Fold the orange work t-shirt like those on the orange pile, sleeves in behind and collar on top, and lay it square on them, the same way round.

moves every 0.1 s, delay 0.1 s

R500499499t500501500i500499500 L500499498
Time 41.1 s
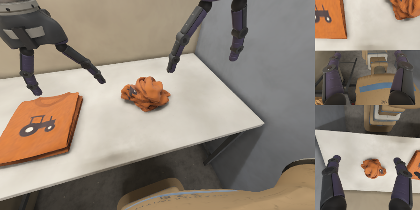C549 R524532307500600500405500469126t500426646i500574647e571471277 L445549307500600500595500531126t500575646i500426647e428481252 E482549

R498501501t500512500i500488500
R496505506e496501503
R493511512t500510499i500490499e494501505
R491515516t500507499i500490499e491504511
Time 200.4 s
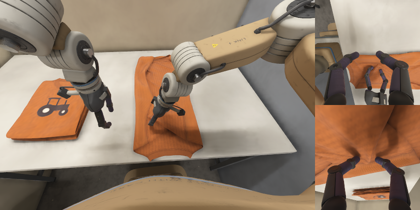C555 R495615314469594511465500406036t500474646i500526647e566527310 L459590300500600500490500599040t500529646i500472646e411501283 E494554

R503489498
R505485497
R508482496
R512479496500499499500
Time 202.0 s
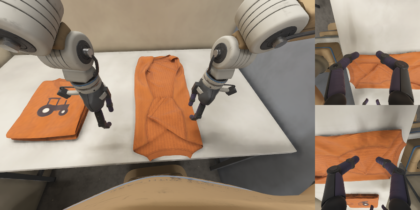C555 R535595311487599503494502400040t500472646i500528647e593508301 L459590300500600500490500599040t500529646i500472646e411501283 E494554

R532491497499492493500
R530491497499492493500
R526492497499493494500e509492491
R520494498499495496500e506491492
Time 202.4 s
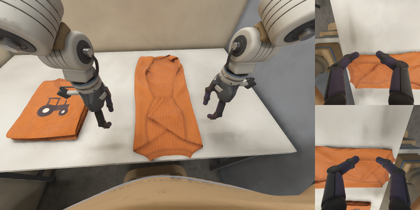C555 R548591310496600501506501400040t500472646i500528647e600506297 L459590300500600500490500599040t500529646i500472646e411501283 E494554

R514495498500497497500e504493494
R507497498500498498500e500496497
hold
R500499499
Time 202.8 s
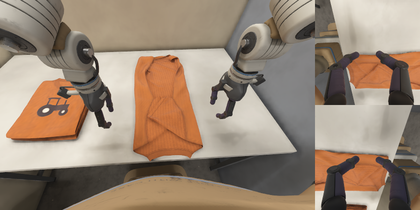C555 R553590310499600500510500401040t500472646i500528647e602503294 L459590300499600500490500599040t500529646i500472646e411501283 E494554

hold
B500500501
B501500508
B502500521
B503499537
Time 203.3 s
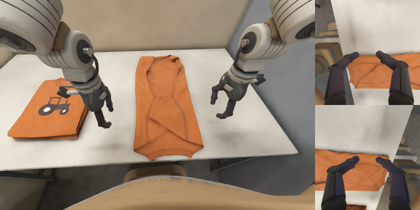C555 R553590310499600500511500401040t500472646i500528647e602502293 L459589300499600500490500599040t500529646i500472646e411501284 E494554

B504499551
R499498499 B505499562
B506499568
B506499572
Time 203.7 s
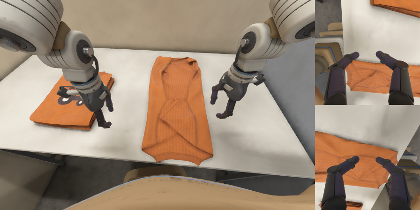C555 R553590310499600500511500401040t500472646i500528647e604502291 L459589300499600500490500599040t500529646i500472646e412501285 E494554

B506499574
B505499571
B505500561
B504500551
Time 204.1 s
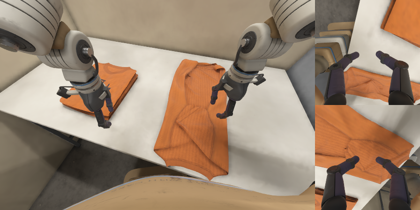C555 R553590310499600500511500401040t500472646i500528647e604502291 L459589300500600500490500599040t500529646i500472646e412501285 E494554

B503499537
B502499521
hold
hold
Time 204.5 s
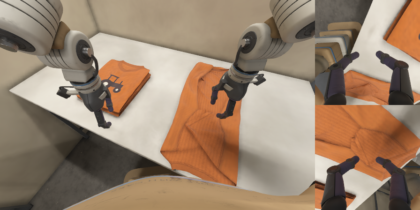C555 R553590310500600500511500401040t500472646i500528647e602502293 L459589300500600500490500599040t500529646i500472646e411501283 E494554

hold
hold
R503499502501498499500t500504500i500496500
R507499506502496497500t500505500i500495500
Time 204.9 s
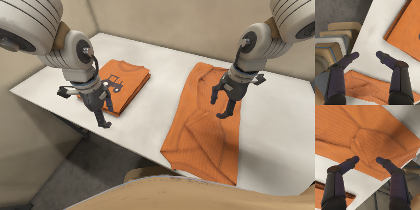C555 R554590310500600500511500401040t500472646i500528647e602502294 L459589300500600500490500599040t500529646i500472646e411501283 E494554

R511498510504494496500t500505500i500495500e497494498
R514498513505492495500t500505500i500495500e496490496
R518498517506490494500t500505500i500495500e497492496
R520499519506489493500t500501500i500499500
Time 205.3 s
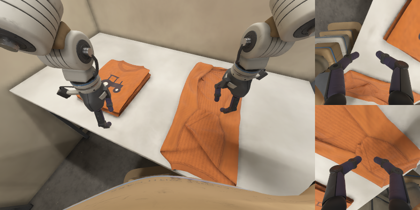C555 R559590315505600506521505402027t500478646i500522647e601500293 L459589300500600500490500599040t500529646i500472646e411501283 E494554

R522499520507488492500t500508497i500488496
R523499521508487492500t500501500i500499500
R523498520508487492500t500508497i500489496
R524498521508487492500t500498501i500502501
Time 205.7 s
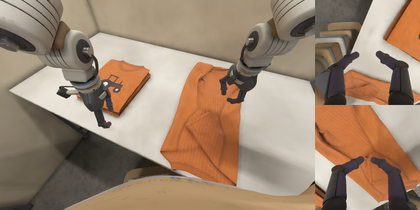C555 R567590323513598516537510407015t500484645i500515645e602499292 L459589300500600500490500599040t500529646i500472646e411501283 E494554

R523499521508488492500i500503501
R523499521508488492500
R523499521508487492500t500498501
R523500521507487492500i500501501
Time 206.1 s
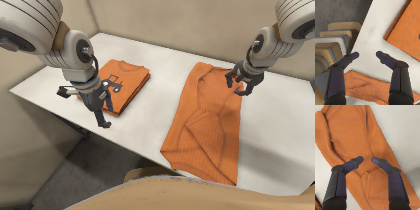C555 R579590335520593531557515419018t500482646i500517646e606501291 L459589300500600500490500599040t500529646i500472646e411501283 E494554

R521501520507488492500
R520503520508488492500t500505500i500496500
R519505520508487492500i500495500
R518507520508488493500t500504499i500494498e515519499
